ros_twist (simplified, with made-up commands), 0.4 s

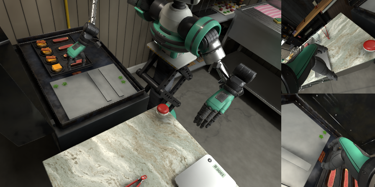R 546 -188 61, 1 -1 -100, 100 -4 1, 42, tips 15 8 124, 15 85 126, 6 43 74, -10 40 66, -22 39 60. L 322 495 194, 0 0 -100, -100 0 0, 96, tips 15 12 123, 21 -106 124, 4 -106 125, -13 -107 122, -28 -104 102. Base. Camera 943 668 848, -52 -46 -72, -76 64 14

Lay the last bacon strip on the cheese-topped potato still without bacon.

right_twist: {linear: {x: -0.003, y: 0.000, z: -0.039}, angular: {x: 0.01, y: 0.01, z: -0.12}}
right_gripper: {position: 0.041}
right_thumb: {thumb_x: 0.000, thumb_y: 0.000, thumb_z: 0.000}
right_index: {index_x: 0.000, index_y: 0.000, index_z: 0.000}
right_middle: {middle_x: 0.000, middle_y: 0.000, middle_z: 0.000}
right_ring: {ring_x: 0.000, ring_y: 0.000, ring_z: 0.000}
right_little: {little_x: 0.000, little_y: 0.000, little_z: 0.000}
left_twist: {linear: {x: 0.000, y: 0.000, z: 0.000}, angular: {x: 0.00, y: 0.00, z: 0.00}}
left_gripper: {position: 0.096}
left_thumb: {thumb_x: 0.000, thumb_y: 0.000, thumb_z: 0.000}
left_index: {index_x: 0.000, index_y: 0.000, index_z: 0.000}
left_middle: {middle_x: 0.000, middle_y: 0.000, middle_z: 0.000}
left_ring: {ring_x: 0.000, ring_y: 0.000, ring_z: 0.000}
left_little: {little_x: 0.000, little_y: 0.000, little_z: 0.000}
cmd_vel: {linear: {x: 0.000, y: 0.000}, angular: {z: 0.000}}
